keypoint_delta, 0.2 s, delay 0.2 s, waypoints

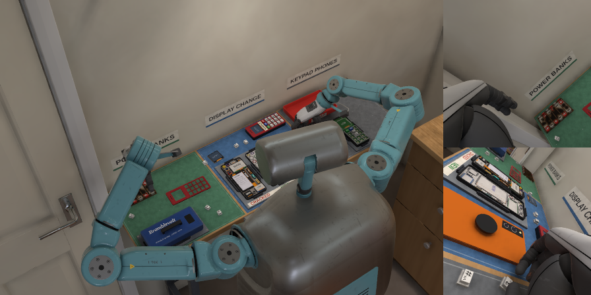R 240 1538 1446, -5 100 -1, -99 -5 -16, 6, tips 18 32 106, 18 62 108, 6 44 74. L -272 1227 1014, 0 100 0, 53 0 -85, 96, tips 15 12 123, 21 -106 124, 4 -106 125. Base. Camera 1551, -3 74 67, 100 4 0

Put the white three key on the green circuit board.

R500509498501500501501500501t500500500i500500500m500499500 L500500501 B500500500
